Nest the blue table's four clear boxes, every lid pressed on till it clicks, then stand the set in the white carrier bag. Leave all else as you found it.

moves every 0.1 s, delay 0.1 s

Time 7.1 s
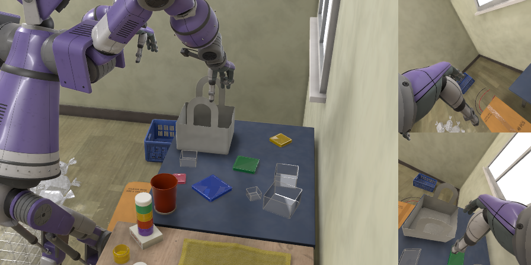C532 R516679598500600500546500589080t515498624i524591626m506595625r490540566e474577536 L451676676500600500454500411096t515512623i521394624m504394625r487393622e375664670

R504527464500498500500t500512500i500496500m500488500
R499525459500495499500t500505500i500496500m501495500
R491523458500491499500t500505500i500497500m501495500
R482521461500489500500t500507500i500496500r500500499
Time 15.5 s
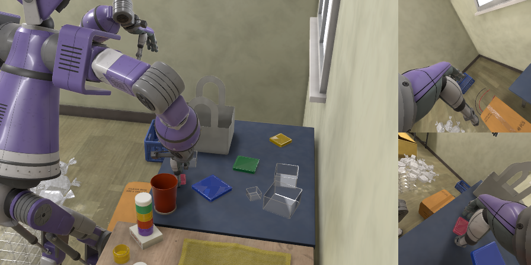C532 R482734564500600501495499600058t515510624i523583625m506583625r490540566e476624502 L451676676500600500454500411096t515512623i521394624m504394625r487393622e375664670

hold
Rt500501500
hold
Rt500503500i500497500m500497500
R500502499t500508500i500492500m500492500
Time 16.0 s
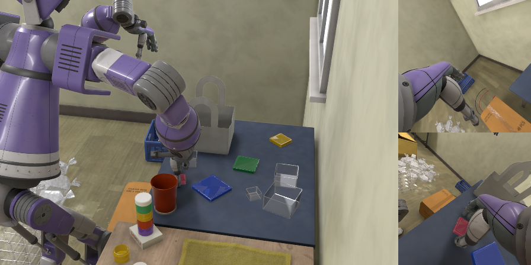C532 R482734564500600501495499600058t515510624i523582625m506583625r490540566e476623502 L451676676500600500454500411096t515512623i521394624m504394625r487393622e375664670

R500500499t500513500i500488500m500488500
Ri500488500m500488500
Rt500511500i500490500m500490500
Rt500499500i501500500m500501500
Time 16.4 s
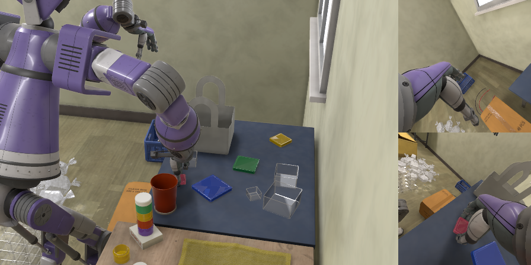C532 R482734564500600501495499600039t515517625i524570626m506571626r490540566e476623502 L451676676500600500454500411096t515512623i521394624m504394625r487393622e375664670

Rt501517497i499494498m500494498r500500499
Rt503534490i498486495m499487494r500500497
Rt505545483i497479493m499480492
Rm499480492r500500497
Rt505544483i498477493m499478492r500500497
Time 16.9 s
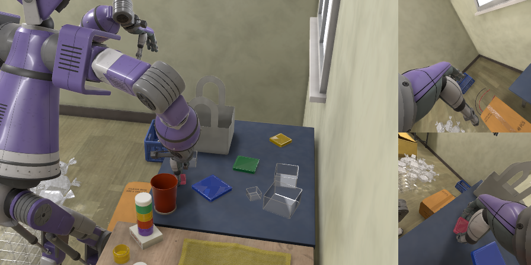C532 R482734564500600501495499600036t515519624i523571625m506571625r490540563e476623502 L451676676500600500454500411096t515512623i521394624m504394625r487393622e375664670

hold
Rr500500497
R501499500
R502492499500502500500m500479491r500501497
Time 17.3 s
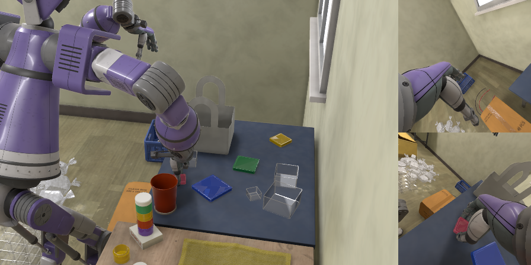C532 R482734564500600501495499600036t515519624i524570625m505570625r490540560e476623502 L451676676500600500454500411096t515512623i521394624m504394625r487393622e375664670

R504483498501504500500t504543483
R509477496502508499500
R516476494502513498500t504541484i498478493r500501499
R522480493502516497500m500480492r500501499
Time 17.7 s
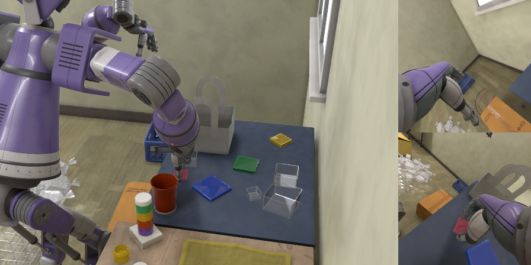C532 R485726563501600503504497600036t515519624i524570625m506570625r490541557e470617499 L451676676500600500454500411096t515512623i521394624m504394625r487393622e375664670

R526485493502517497500
R527489493502518497500t504541485i497479494r500501499
R526493493502518497500t504540485
R526495493502518497500i497480494m499481492
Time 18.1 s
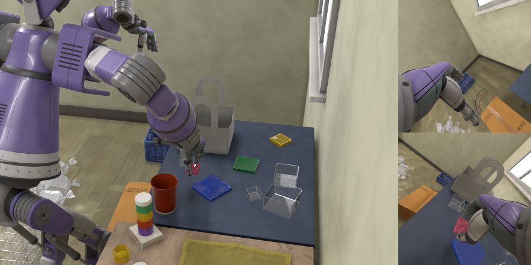C532 R496720560506600504529494595036t514519624i524570625m507570625r490543556e463616495 L451676676500600500454500411096t515512623i521394624m504394625r487393622e375664670

R525496494501518496500t505539486
R525498494501518496500t505538487
R525499494501518496500
R525498493500517496500t504537487i497481494m498482493
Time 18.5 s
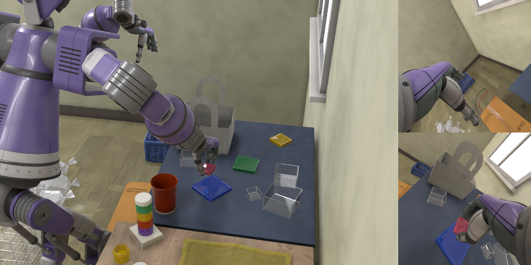C532 R507719557512599504553490584036t515519624i524570625m508570625r490543556e460621492 L451676676500600500454500411096t515512623i521394624m504394625r487393622e375664670

R524498492500517496500e499508498
R524498492500518496500e499509498
R524498491500518496500e499512498
R525497490500517496500t504538487e501511499
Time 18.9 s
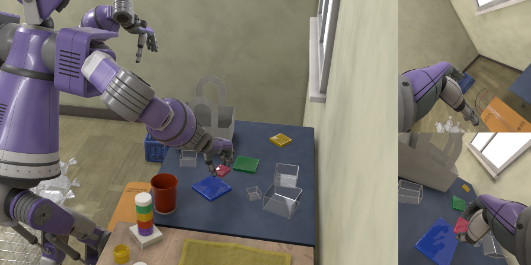C532 R518718553518598500573487567036t515519624i524570625m507570625r490543556e459625491 L451676676500600500454500411096t515512623i521394624m504394625r487393622e375664670

R525496490499517496500e504510501
R527497489499518497500e506510502
R529497488499518497500
R527499488498515497500
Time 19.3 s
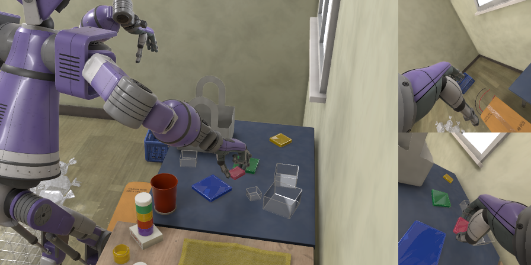C532 R530717548522597494587483546036t515519624i524570625m506570625r490543556e462629492 L451676676500600500454500411096t515512623i521394624m504394625r487393622e375664670

R524501489498512497500
R516504493499508498500
R508505497500505499500
R503503499
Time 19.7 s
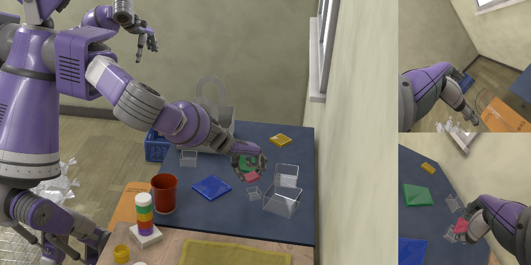C532 R538717544524597489593481532036t515519624i524570625m506570625r490543556e466632494 L451676676500600500454500411096t515512623i521394624m504394625r487393622e375664670

hold
hold
R500505500499499499500
R500509501
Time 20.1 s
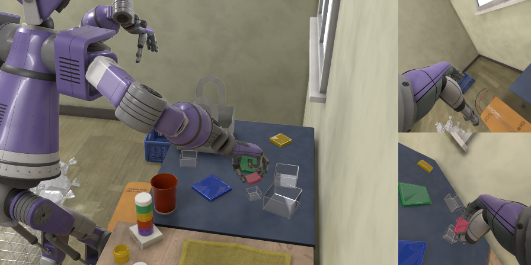C532 R539718544524596488593481531036t515519624i524570625m506570625r490543556e466633494 L451676676500600500454500411096t515512623i521394624m504394625r487393622e375664670

R500513501
R500516501
R500516501
R500513500
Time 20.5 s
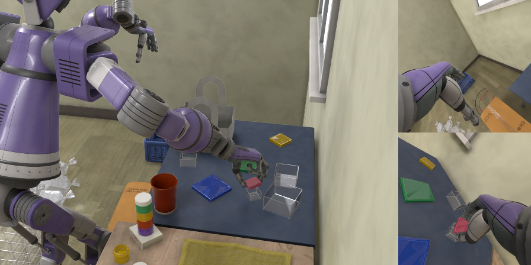C532 R539724544525596488593480532036t515519624i524570625m506570625r490543556e468637495 L451676676500600500454500411096t515512623i521394624m504394625r487393622e375664670

R500510500
R500507500
hold
R501501499
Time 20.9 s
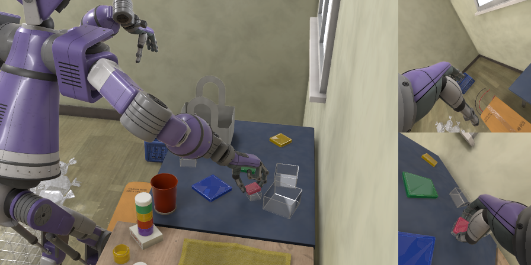C532 R539728544525596488593480532036t515519624i524570625m506570625r490543556e468639496 L451676676500600500454500411096t515512623i521394624m504394625r487393622e375664670

R503500498
R505500498
R505500498501500501500
R505501497502500503500
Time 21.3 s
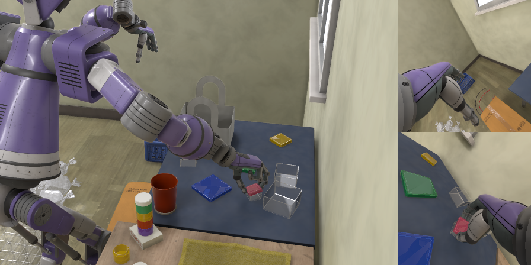C532 R540728544524596488593480532036t515519624i524570625m506570625r490543556e469639496 L451676676500600500454500411096t515512623i521394624m504394625r487393622e375664670

R505501497503500507500
R504502497505500510500
R504503498506500511500
R504502498506500511500
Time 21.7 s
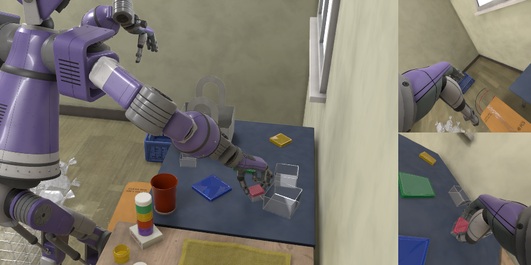C532 R542729543513599494595489531036t515519624i524570625m506570625r490543556e473633499 L451676676500600500454500411096t515512623i521394624m504394625r487393622e375664670

R503502499505500509500
R502502500503500506500
hold
hold
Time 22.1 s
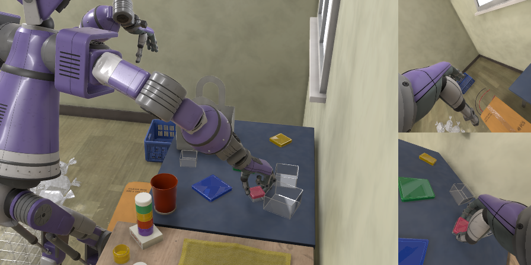C532 R543730543502600500595498531036t515519624i524570625m506570625r490543556e478629503 L451676676500600500454500411096t515512623i521394624m504394625r487393622e375664670

R500500499500500500500
hold
hold
R500503500
